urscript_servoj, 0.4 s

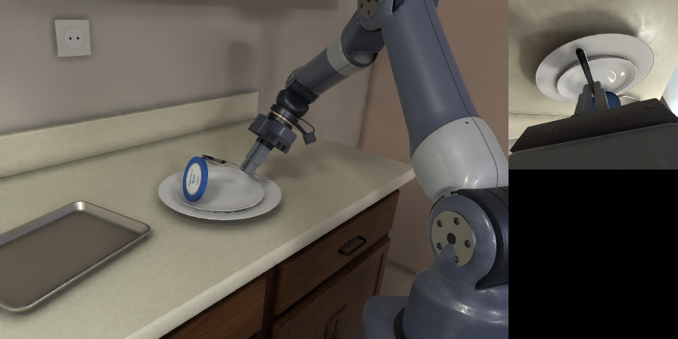R joints 74 51 68 37 73 65, 327 -465 977, 53 26 -81, -44 90 0, 8. Torso joints 540. Camera 388 438 1345, -8 -92 -38, -100 6 7
servoj([1.2923, 0.8907, 1.1866, 0.6494, 1.2671, 1.1269])
rq_move(235)
set_torso([0.540])

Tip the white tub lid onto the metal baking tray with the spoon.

servoj([1.2848, 0.8925, 1.1942, 0.6536, 1.2545, 1.1273])
rq_move(242)
